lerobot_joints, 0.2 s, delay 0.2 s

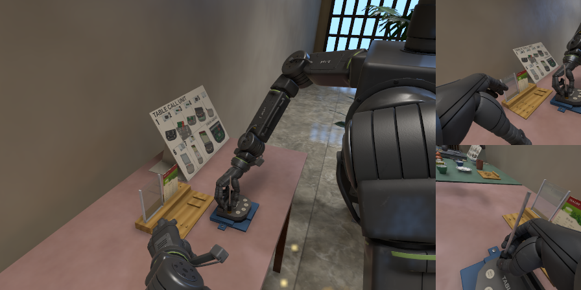R joints 82 40 -134 101 -8 1 115, 409 -81 65, -30 32 -90, 72 69 0, 17, tips 13 25 105, 20 55 105, 5 54 105, -8 34 55, -18 33 50. L joints -21 25 15 124 79 -61 -20, 379 196 182, 9 -61 -78, -86 35 -36, 81, tips 13 10 103, 18 -89 104, 3 -89 105, -11 -90 102, -24 -88 86. Torso joints 830. Base. Camera 121 520 630, 43 -77 -47, -88 -48 0
{"right_j1.pos": 81.9, "right_j2.pos": 39.7, "right_j3.pos": -134.0, "right_j4.pos": 100.9, "right_j5.pos": -8.3, "right_j6.pos": 0.8, "right_j7.pos": 115.3, "right_grip.pos": 21, "right_thumb_x.pos": 12.7, "right_thumb_y.pos": 24.8, "right_thumb_z.pos": 104.6, "right_index_x.pos": 19.5, "right_index_y.pos": 54.6, "right_index_z.pos": 105.0, "right_middle_x.pos": 4.8, "right_middle_y.pos": 54.4, "right_middle_z.pos": 105.4, "right_ring_x.pos": -8.2, "right_ring_y.pos": 33.6, "right_ring_z.pos": 55.4, "right_little_x.pos": -18.0, "right_little_y.pos": 32.6, "right_little_z.pos": 50.1, "left_j1.pos": -21.1, "left_j2.pos": 25.0, "left_j3.pos": 14.7, "left_j4.pos": 124.4, "left_j5.pos": 79.3, "left_j6.pos": -60.7, "left_j7.pos": -20.4, "left_grip.pos": 100, "left_thumb_x.pos": 12.6, "left_thumb_y.pos": 10.3, "left_thumb_z.pos": 103.3, "left_index_x.pos": 17.7, "left_index_y.pos": -89.0, "left_index_z.pos": 104.3, "left_middle_x.pos": 3.3, "left_middle_y.pos": -89.5, "left_middle_z.pos": 105.3, "left_ring_x.pos": -10.5, "left_ring_y.pos": -90.1, "left_ring_z.pos": 102.1, "left_little_x.pos": -23.7, "left_little_y.pos": -87.9, "left_little_z.pos": 85.7, "t1.pos": 830.3, "forward.pos": 0.0, "left.pos": 0.0, "turn_left.pos": 0.0}

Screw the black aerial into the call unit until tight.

{"right_j1.pos": 82.0, "right_j2.pos": 28.4, "right_j3.pos": -132.5, "right_j4.pos": 81.0, "right_j5.pos": -21.2, "right_j6.pos": 38.0, "right_j7.pos": 106.8, "right_grip.pos": 22, "right_thumb_x.pos": 12.8, "right_thumb_y.pos": 24.9, "right_thumb_z.pos": 104.6, "right_index_x.pos": 19.6, "right_index_y.pos": 55.5, "right_index_z.pos": 105.0, "right_middle_x.pos": 4.7, "right_middle_y.pos": 54.4, "right_middle_z.pos": 105.4, "right_ring_x.pos": -8.2, "right_ring_y.pos": 33.5, "right_ring_z.pos": 55.3, "right_little_x.pos": -17.5, "right_little_y.pos": 32.5, "right_little_z.pos": 49.6, "left_j1.pos": -21.2, "left_j2.pos": 25.0, "left_j3.pos": 14.7, "left_j4.pos": 124.3, "left_j5.pos": 79.4, "left_j6.pos": -60.6, "left_j7.pos": -20.6, "left_grip.pos": 100, "left_thumb_x.pos": 12.6, "left_thumb_y.pos": 10.3, "left_thumb_z.pos": 103.3, "left_index_x.pos": 17.8, "left_index_y.pos": -89.0, "left_index_z.pos": 104.3, "left_middle_x.pos": 3.3, "left_middle_y.pos": -89.5, "left_middle_z.pos": 105.3, "left_ring_x.pos": -10.6, "left_ring_y.pos": -90.1, "left_ring_z.pos": 102.1, "left_little_x.pos": -23.7, "left_little_y.pos": -87.9, "left_little_z.pos": 85.8, "t1.pos": 831.3, "forward.pos": 0.0, "left.pos": 0.0, "turn_left.pos": 0.0}
